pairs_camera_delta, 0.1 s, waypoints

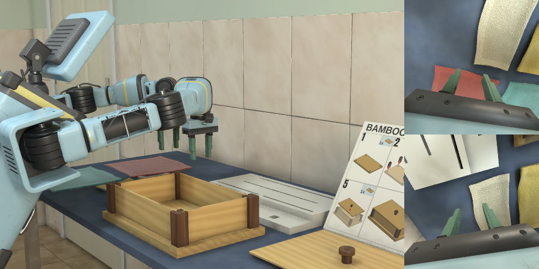R -4 67 1938, 2 99 17, -83 11 -54, 49. L -118 40 2105, 2 99 17, -83 11 -55, 49. Base. Camera 503, -2 -99 -17

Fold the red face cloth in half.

R: position x=-1 y=+0 z=+2 rotation rx=-0.1 ry=+0.0 rz=-0.1 | L: position x=-1 y=+0 z=+2 rotation rx=-0.1 ry=+0.0 rz=-0.1 | base forward=-1 left=+53 turn_left=+0.1
